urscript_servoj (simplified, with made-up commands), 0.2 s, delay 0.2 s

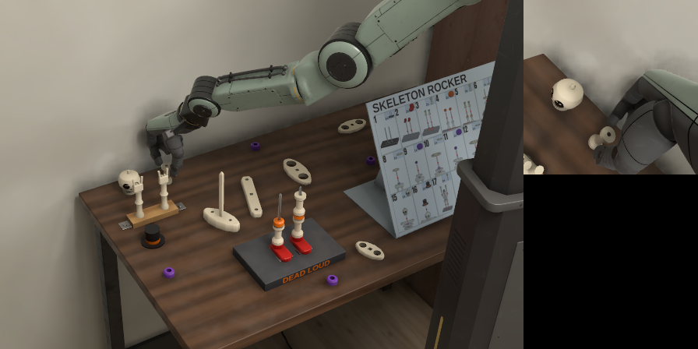R joints -50 33 33 -24 -34 38, 538 494 50, 0 0 -100, 89 46 0, 20, tips 20 29 148, 20 84 150, 8 52 90, -13 48 80. Torso joints 775. Base. Camera -1049 776 1216, 76 -25 -60, -28 -96 3
servoj([-0.8651, 0.5838, 0.5741, -0.4203, -0.5922, 0.6668])
rq_move(211)
set_thumb([0.020, 0.029, 0.148])
set_index([0.020, 0.084, 0.150])
set_middle([0.008, 0.052, 0.090])
set_ring([-0.013, 0.048, 0.080])
set_torso([0.775])
set_base([0.000, 0.000, 0.0000])

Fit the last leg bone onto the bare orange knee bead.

servoj([-0.8629, 0.5891, 0.5595, -0.4252, -0.5822, 0.6713])
rq_move(228)
set_thumb([0.020, 0.034, 0.148])
set_index([0.021, 0.078, 0.150])
set_middle([0.007, 0.052, 0.090])
